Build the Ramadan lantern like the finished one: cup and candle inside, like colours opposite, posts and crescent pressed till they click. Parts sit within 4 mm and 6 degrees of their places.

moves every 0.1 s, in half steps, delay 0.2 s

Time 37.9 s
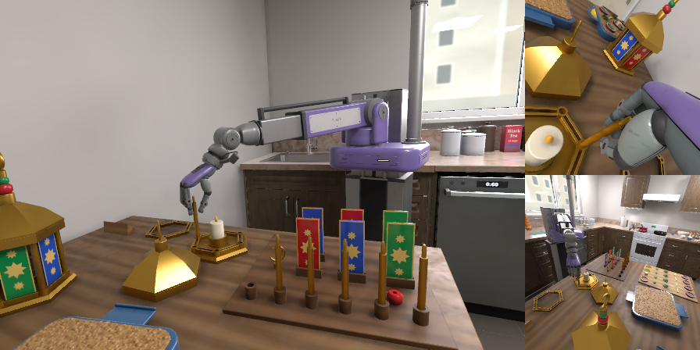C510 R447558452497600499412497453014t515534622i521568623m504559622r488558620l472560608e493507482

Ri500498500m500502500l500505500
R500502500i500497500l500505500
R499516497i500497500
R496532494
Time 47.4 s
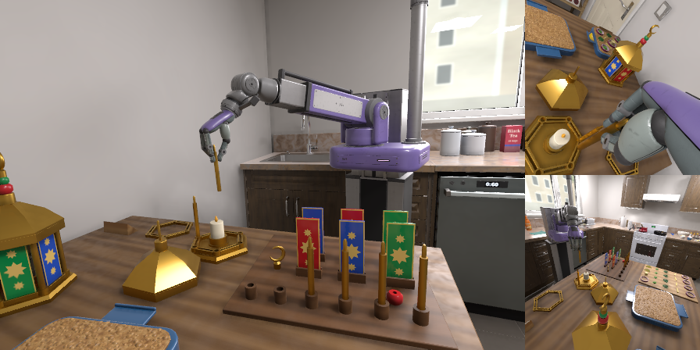C510 R464521456501600499412500453000t515542621i521563623m504551621r488552620l473554607e508475485

hold
hold
hold
hold
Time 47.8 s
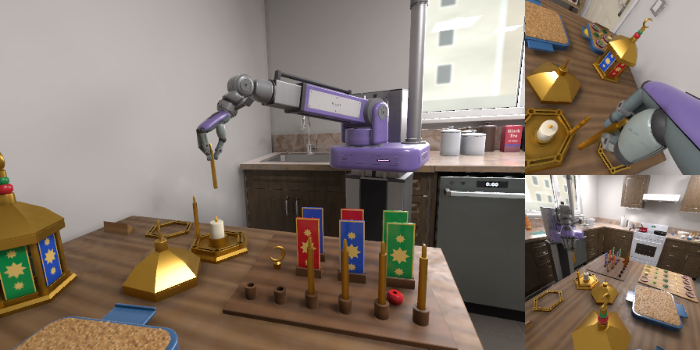C510 R461521462500600499412500453000t515542621i521563623m504551621r488552620l473554607e505475492

hold
R503500499
hold
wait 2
R502518501499500502500
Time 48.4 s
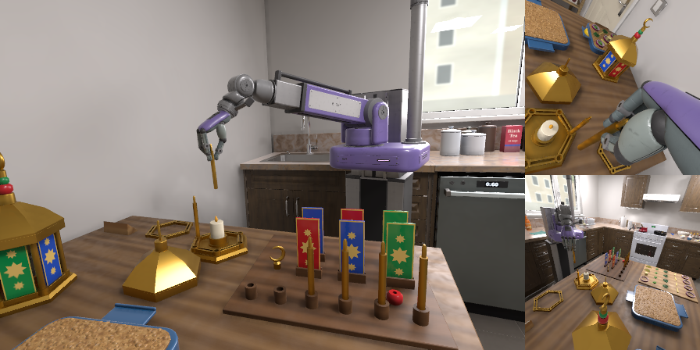C510 R462521462500600500412500453000t515542621i521563623m504551621r488552620l473554607e505475491

R504538501500500504500
R506560502500500506500
R506572502497500507500
R506582502497500507500
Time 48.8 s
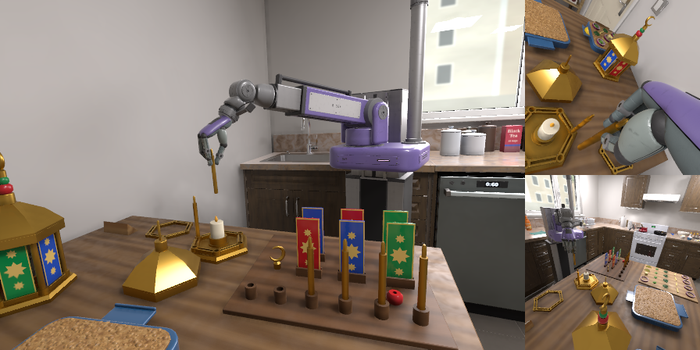C510 R462526462499600500412499453000t515542621i521563623m504551621r488552620l473554607e506478491

R503584503497500507500
R503580503
R502576501
R502562501
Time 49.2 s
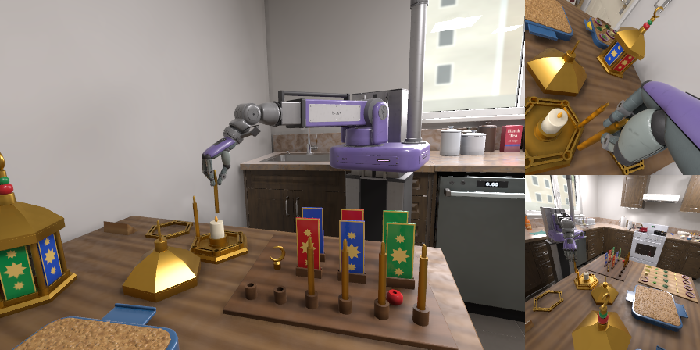C510 R462542462494600498412494453000t515542621i521563623m504551621r488552620l473554607e509492492

R502546501
R501524503
hold
Rt503508497i499490498
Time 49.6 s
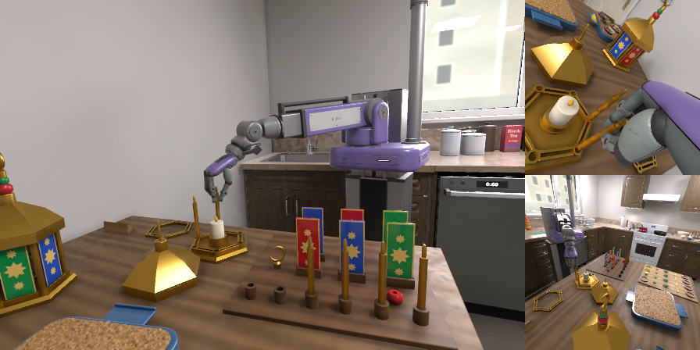C510 R463554462494600498412493453000t515542621i521563623m504551621r488552620l473554607e510503493

hold
hold
R499502502
R499504504
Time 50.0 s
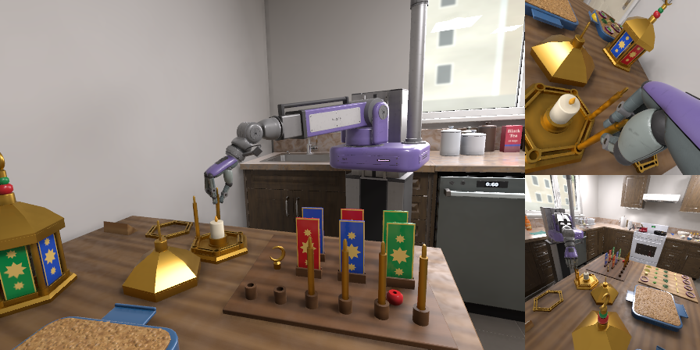C510 R463554462494600498412493453000t515541621i521562623m504550621r488552620l473554607e510504493

R499508504
R499512502
R500516500
R500516500
hold
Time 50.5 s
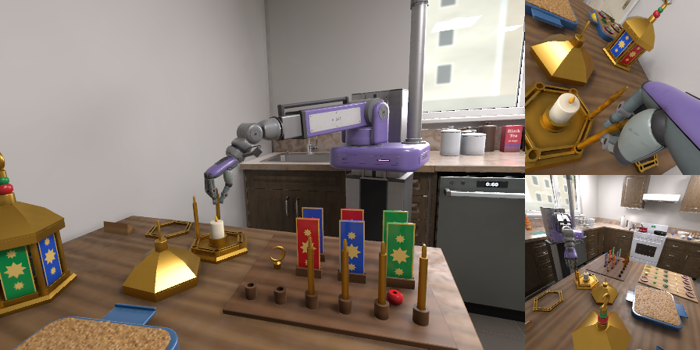C510 R462555462493600498412493453000t515541621i521561623m504550621r488552620l473554607e510505493

Rt502509496i499493498m500501501
hold
hold
R499502502
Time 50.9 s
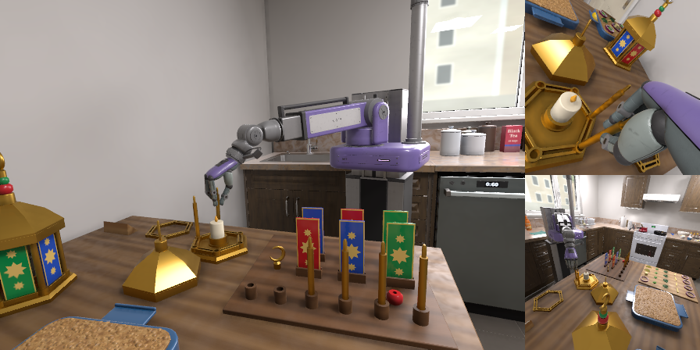C510 R463556462493600498412493453000t516541621i521561622m504550621r488552620l473554607e510506493

R499496502
R499490502
R499486502
hold
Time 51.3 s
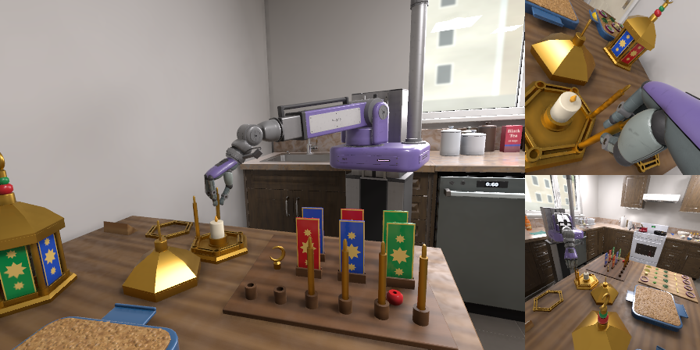C510 R462556462493600498412493453000t516541621i521561622m504551622r488552620l473554607e510505493

hold
R502496501
hold
hold
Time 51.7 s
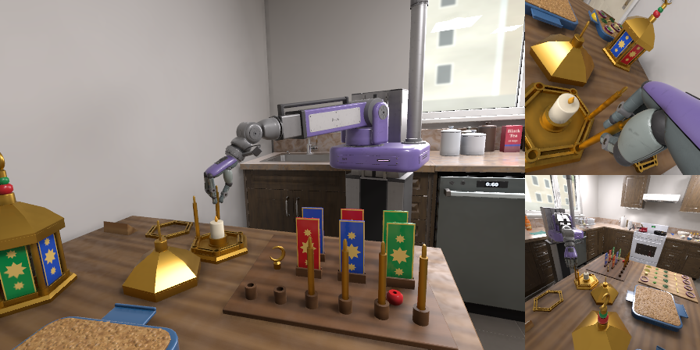C510 R462554463494600498412493453000t516541621i521561622m504551622r488552620l473554607e510504493

hold
R502502501
R506506500
R506508500t501509497m500499500
R504510501
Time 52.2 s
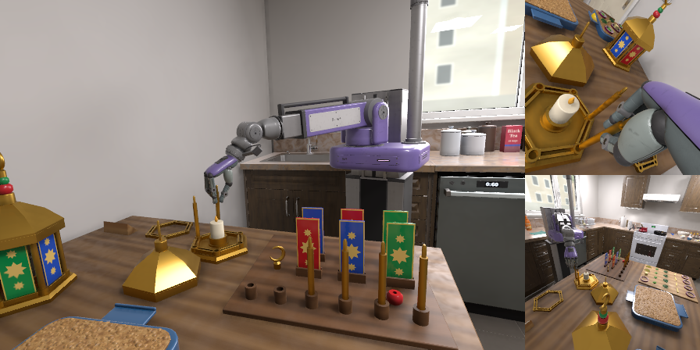C510 R463554462494600498412493453000t516541621i521561622m504551622r488552620l473554607e510504493

R499510502
R499508502
R501504503
hold
